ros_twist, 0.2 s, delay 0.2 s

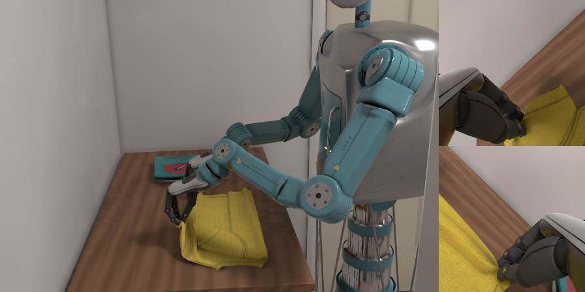R 505 -196 40, 24 0 -97, 97 1 24, 0, tips 15 40 125, 22 51 126, 7 51 126. L 541 110 89, 17 0 -99, -99 -1 -17, 0, tips 14 -38 125, 21 -50 126, 5 -49 125. Base. Camera 458 1301 683, -2 -95 -32, -100 3 -3

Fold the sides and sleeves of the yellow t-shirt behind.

right_twist: {linear: {x: -0.026, y: 0.000, z: 0.012}, angular: {x: 0.00, y: -0.14, z: 0.00}}
right_gripper: {position: 0.000}
right_thumb: {thumb_x: 0.000, thumb_y: 0.000, thumb_z: 0.000}
right_index: {index_x: 0.000, index_y: 0.000, index_z: 0.000}
right_middle: {middle_x: 0.000, middle_y: 0.000, middle_z: 0.000}
left_twist: {linear: {x: -0.072, y: 0.000, z: 0.024}, angular: {x: 0.04, y: -0.09, z: 0.00}}
left_gripper: {position: 0.000}
left_thumb: {thumb_x: 0.000, thumb_y: 0.000, thumb_z: 0.000}
left_index: {index_x: 0.000, index_y: 0.000, index_z: 0.000}
left_middle: {middle_x: 0.000, middle_y: 0.000, middle_z: 0.000}
cmd_vel: {linear: {x: 0.000, y: 0.000}, angular: {z: 0.00}}
